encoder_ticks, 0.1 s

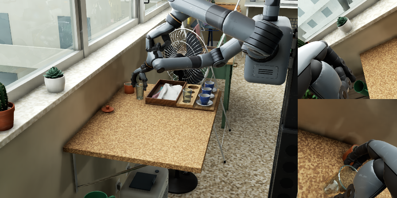R joints 39 24 -40 76 9 -78 70, 694 -178 75, 0 0 -100, 88 -48 0, 62, tips 17 7 124, 27 86 125, 6 86 124, -13 41 67. L joints 106 116 -84 122 -90 76 -134, 459 313 410, 1 0 -100, -96 -27 0, 0, tips 23 -44 81, 23 -47 124, 6 -44 75, -13 -40 67. Torso joints 791. Base. Camera 91 1617 794, 27 -88 -39, -96 -29 0
2496,2326,1593,2909,2147,1157,2848,62,17,7,124,27,86,125,6,86,124,-13,41,67,3259,3367,1096,3439,1023,2909,525,0,23,-44,81,23,-47,124,6,-44,75,-13,-40,67,791,0,0,2048

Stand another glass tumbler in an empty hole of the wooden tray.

2496,2326,1593,2908,2147,1158,2849,56,17,11,124,27,82,125,6,82,124,-13,41,67,3259,3367,1095,3438,1023,2909,525,0,23,-44,81,24,-47,124,6,-44,76,-13,-40,68,791,0,0,2048
